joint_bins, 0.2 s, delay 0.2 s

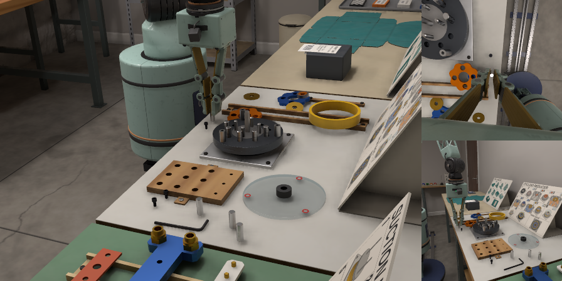R joints 50 22 136 0 22 44, 354 -390 864, 0 0 -100, -100 9 0, 10. Torso joints 11. Base. Camera 934 -1604 1413, -39 81 -43, 91 41 -6

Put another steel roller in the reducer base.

127 124 117 128 143 116 0 128 128 128 128
